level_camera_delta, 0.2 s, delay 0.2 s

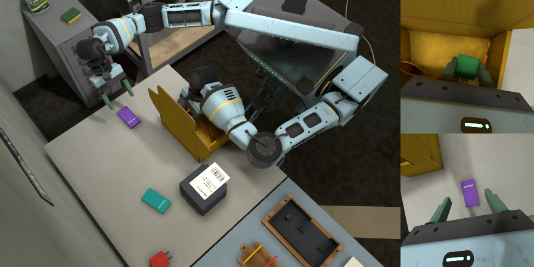R -291 1011 684, 34 86 -37, -74 0 -67, 78. L -52 1069 637, -30 93 -21, -56 1 83, 45. Base. Camera 1116, 0 88 47, 100 0 0

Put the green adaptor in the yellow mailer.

L500522499500498500515 B500500500
